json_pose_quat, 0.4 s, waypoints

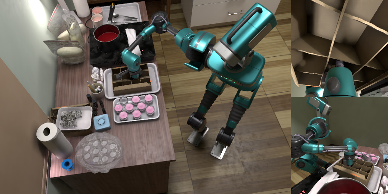R 238 -463 6, 0 0 -100, -26 -97 0, 0. Camera 893 135 1221, -41 -34 -84, -56 83 -6
{"arm": {"position": [0.238, -0.463, 0.006], "rotation": [0.001, 0.991, -0.131, -0.001], "gripper": 0.000}}

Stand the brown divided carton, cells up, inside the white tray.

{"arm": {"position": [0.238, -0.463, 0.005], "gripper": 0.040}}
